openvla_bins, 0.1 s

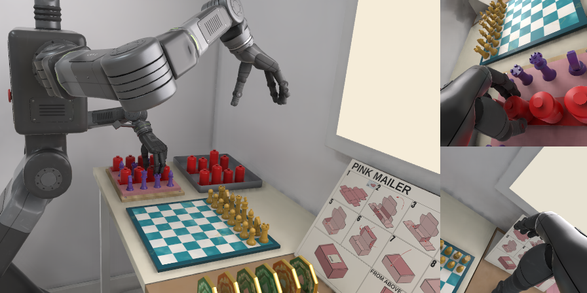R 88 -113 947, -3 95 31, 91 -10 41, 96, tips 15 -12 123, 21 106 124, 4 106 125, -13 107 122, -28 104 102. L -247 88 1429, -3 97 25, -77 -19 61, 32, tips 15 -23 125, 23 -70 125, 7 -70 126, -10 -40 66, -21 -39 59. Base. Camera 565, 7 -96 -28

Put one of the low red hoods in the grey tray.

128 128 128 128 128 128 255 128 128 128 128 128 128 128 128 128 128 128 128 128 128 128 128 128 128 128 128 128 41 129 120 126 128 130 127 128 132 127 128 128 127 128 128 127 128 128 128
